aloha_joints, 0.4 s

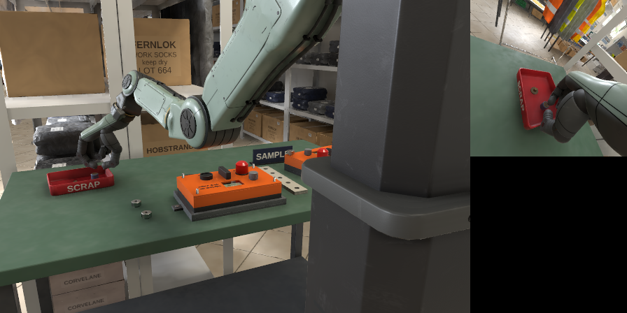R joints -16 40 63 25 -74 -42, 738 295 40, 1 1 -100, 53 85 1, 4, tips 22 40 129, 24 73 131, 8 52 89, -13 48 80. Torso joints 661. Base. Camera -326 281 367, 90 -33 -28, -34 -94 0
[-0.285, 0.701, 1.093, 0.434, -1.295, -0.740, 0.03, 0.022, 0.040, 0.129, 0.024, 0.073, 0.131, 0.008, 0.052, 0.089, -0.013, 0.048, 0.080, 0.661, 0.000, 0.000, 0.000]

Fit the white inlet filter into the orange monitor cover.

[-0.156, 0.614, 1.252, 0.356, -1.311, -0.588, 0.03, 0.022, 0.039, 0.128, 0.024, 0.072, 0.130, 0.008, 0.052, 0.089, -0.014, 0.048, 0.079, 0.661, 0.000, 0.000, 0.000]
